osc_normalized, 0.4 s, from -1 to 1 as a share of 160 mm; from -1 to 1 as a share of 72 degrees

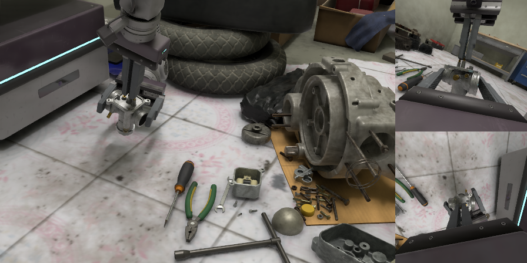R 477 -56 174, -28 15 -95, -96 -11 26, 6. L 462 -60 117, 35 -93 5, -92 -34 21, 94. Camera 986 -717 598, -40 75 -53, 87 49 3

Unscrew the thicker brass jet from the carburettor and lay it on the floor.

[0.002, 0.001, -0.001, 0.185, -0.096, 0.632, 1.00, 0.000, 0.000, 0.000, 0.000, 0.000, 0.000, -0.53]
